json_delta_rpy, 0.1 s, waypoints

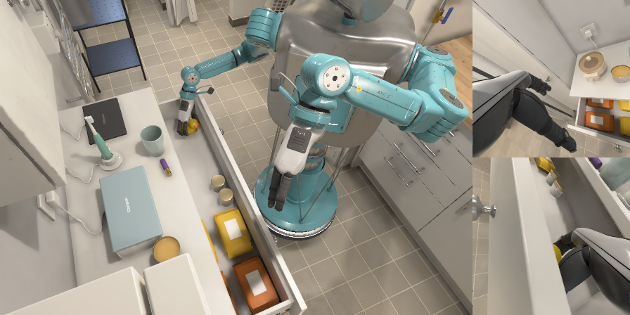R 160 -504 35, -8 0 -100, 100 -1 -8, 63, tips 15 6 124, 21 84 125, 4 84 125. L 567 -12 534, 0 0 -100, -100 0 0, 96, tips 15 12 123, 21 -106 124, 4 -106 125. Camera 920 30 1101, -53 -22 -82, -39 92 0

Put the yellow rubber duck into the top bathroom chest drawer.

{"right": {"position": {"x": 0.4, "y": -0.3, "z": -4.7}, "rotation": {"roll": -0.1, "pitch": 0.0, "yaw": 0.0}, "grip": 0.50, "thumb": {"thumb_x": 0.0, "thumb_y": 1.5, "thumb_z": 0.0}, "index": {"index_x": -0.1, "index_y": -0.9, "index_z": 0.0}, "middle": {"middle_x": 0.0, "middle_y": -0.5, "middle_z": 0.0}}, "left": {"position": {"x": 0.0, "y": 0.0, "z": -0.1}}}
